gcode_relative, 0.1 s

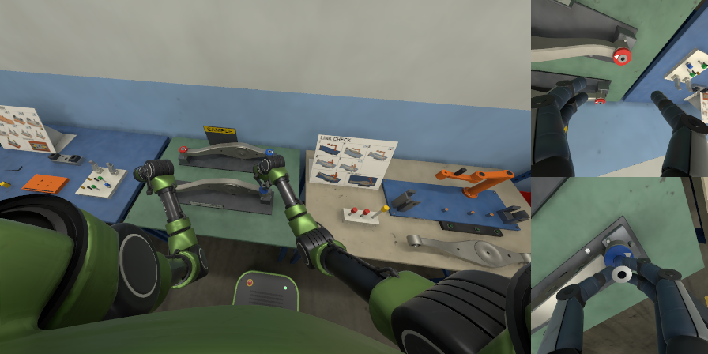R 570 82 155, -4 -6 -100, -50 -86 7, 9, tips 0 -13 144, 12 13 146, -12 13 145. L 487 573 261, 39 33 -86, -30 93 21, 89, tips 0 54 145, 12 -53 147, -12 -52 146. Base. Camera 104 11 956, 54 7 -84, 13 -99 0

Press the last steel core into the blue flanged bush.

T1 G91 G1 X0.3 Y0.0 Z-2.9 A0.0 B0.0 C0.0 S0.0
T2 G91 G1 X0.0 Y0.0 Z0.0 A0.0 B0.0 C0.0 S89.5
